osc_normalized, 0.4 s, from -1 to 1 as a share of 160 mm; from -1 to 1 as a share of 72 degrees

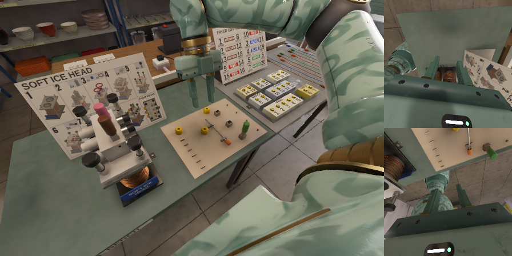R 406 -248 253, -37 5 -93, -11 -99 -1, 40. L 538 276 271, -1 -1 -100, 96 -27 -1, 41. Base. Camera 148 -42 521, 54 -35 -76, -54 -84 0

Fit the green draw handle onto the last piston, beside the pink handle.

[-0.147, -0.474, -0.282, 0.002, 0.005, -0.217, 0.27, 0.000, 0.000, 0.000, 0.000, 0.000, 0.000, 0.26, 0.000, 0.000, 0.000]
